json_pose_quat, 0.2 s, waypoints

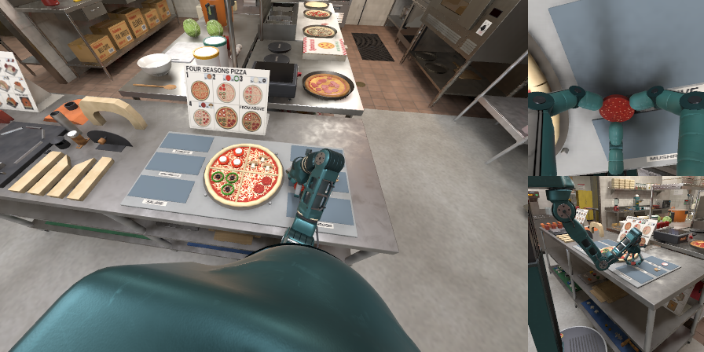R 502 63 25, 1 0 -100, -40 -92 0, 37, tips 0 -26 136, 23 13 136, -24 14 136. Base. Head 25 55. Camera 96 31 650, 52 24 -82, 43 -90 0
{"arm": {"position": [0.502, 0.063, 0.025], "rotation": [0.002, 0.979, -0.206, 0.004], "gripper": 0.037, "thumb": [0.000, -0.026, 0.136], "index": [0.023, 0.013, 0.136], "middle": [-0.024, 0.014, 0.136]}, "base": [0.000, 0.000, 0.000], "head": [0.441, 0.959]}

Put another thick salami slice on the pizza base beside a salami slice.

{"arm": {"position": [0.502, 0.063, 0.041], "gripper": 0.022, "thumb": [0.000, -0.025, 0.135], "index": [0.019, 0.012, 0.134], "middle": [-0.019, 0.012, 0.134]}}
